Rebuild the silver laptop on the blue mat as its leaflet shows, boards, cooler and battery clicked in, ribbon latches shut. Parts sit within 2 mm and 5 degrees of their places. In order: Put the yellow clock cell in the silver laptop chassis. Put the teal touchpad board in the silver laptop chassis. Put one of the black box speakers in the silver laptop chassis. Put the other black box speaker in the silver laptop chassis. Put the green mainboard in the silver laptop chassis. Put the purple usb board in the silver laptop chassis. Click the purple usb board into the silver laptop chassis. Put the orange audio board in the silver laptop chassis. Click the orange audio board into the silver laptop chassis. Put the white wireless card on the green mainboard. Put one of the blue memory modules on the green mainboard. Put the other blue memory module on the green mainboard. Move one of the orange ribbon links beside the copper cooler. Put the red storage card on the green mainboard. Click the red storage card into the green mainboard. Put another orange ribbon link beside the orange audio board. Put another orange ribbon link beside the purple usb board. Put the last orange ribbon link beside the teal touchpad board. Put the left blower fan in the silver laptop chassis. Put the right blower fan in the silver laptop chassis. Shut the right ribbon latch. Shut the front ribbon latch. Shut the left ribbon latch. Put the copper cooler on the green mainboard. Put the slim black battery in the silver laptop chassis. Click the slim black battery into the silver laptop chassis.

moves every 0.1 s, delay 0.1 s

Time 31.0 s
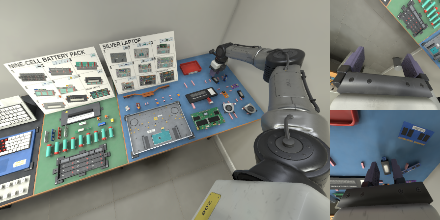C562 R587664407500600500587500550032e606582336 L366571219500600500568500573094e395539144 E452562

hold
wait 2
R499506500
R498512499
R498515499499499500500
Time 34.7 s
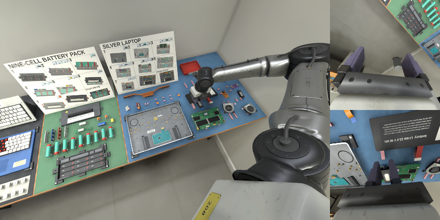C562 R545656346501600500593499536021e617574331 L366571219500600500568500573094e395539144 E452562

R465506446499504500500e471522515
R468505452500503501500
R475511460500503500500
R481515471
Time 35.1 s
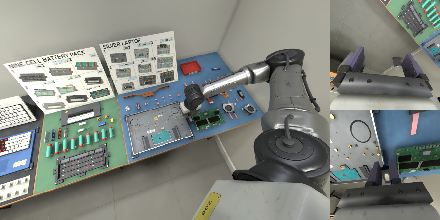C562 R530658324500600500595500531021e606583337 L366571219500600500568500573094e395539144 E452562

R490517485499501500500
R497515495
R500510500
hold
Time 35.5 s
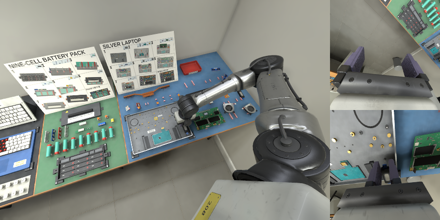C562 R525664316500600499596500529021e599591338 L366571219500600500568500573094e395539144 E452562

hold
hold
hold
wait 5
R501501500501501501500
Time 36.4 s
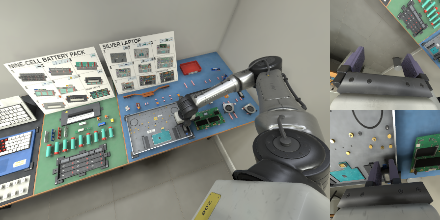C562 R525665316500600499596500530021e598591338 L366571219500600500568500573094e395539144 E452562

R501502500502501502500
R500505500501500502500
R500507500
R499507500
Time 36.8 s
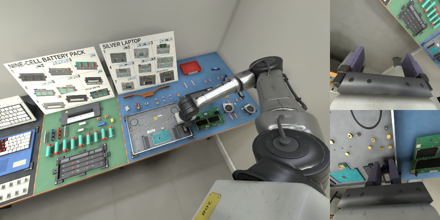C562 R525667316498600501596502529021e599591338 L366572219500600500568500573094e395539144 E452562

R500505500
R500504500
R500504500
R500504500
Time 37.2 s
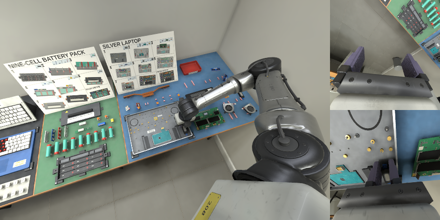C562 R525669316498600501596502529021e599592338 L366571219500600500568500573094e395539144 E452562

R500504500
hold
hold
R500501500
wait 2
R500500500502500501500
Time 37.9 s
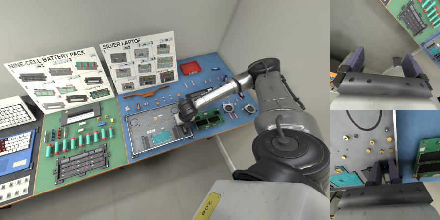C562 R525670316498600500596502529021e598593338 L366572219500600500568500573094e395539144 E452562

R500499499
R500499499502500501500
R500500500501500501510
R500500500500500500504
